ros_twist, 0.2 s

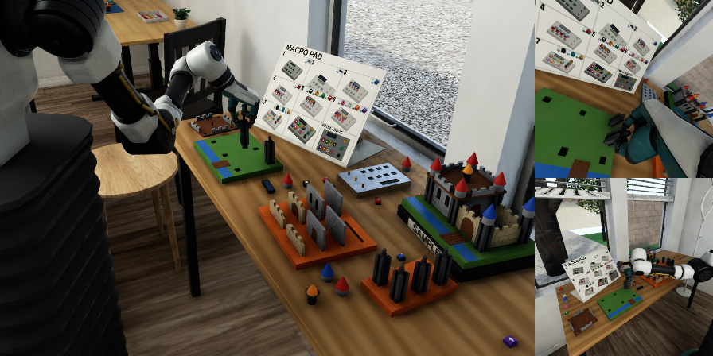R 546 -408 147, 1 3 -100, 30 -95 -2, 7, tips 16 30 124, 16 60 125, 7 45 63, -10 43 56, -22 42 51. Base. Camera -752 -591 728, 86 8 -50, 9 -100 0

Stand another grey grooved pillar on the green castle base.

twist: {linear: {x: 0.118, y: 0.153, z: -0.049}, angular: {x: 0.00, y: -0.02, z: 0.56}}
gripper: {position: 0.000}
thumb: {thumb_x: 0.000, thumb_y: 0.000, thumb_z: 0.000}
index: {index_x: 0.000, index_y: 0.000, index_z: 0.000}
middle: {middle_x: 0.000, middle_y: 0.000, middle_z: 0.000}
ring: {ring_x: 0.000, ring_y: 0.000, ring_z: 0.000}
little: {little_x: 0.000, little_y: 0.000, little_z: 0.000}
cmd_vel: {linear: {x: 0.000, y: 0.000}, angular: {z: 0.00}}
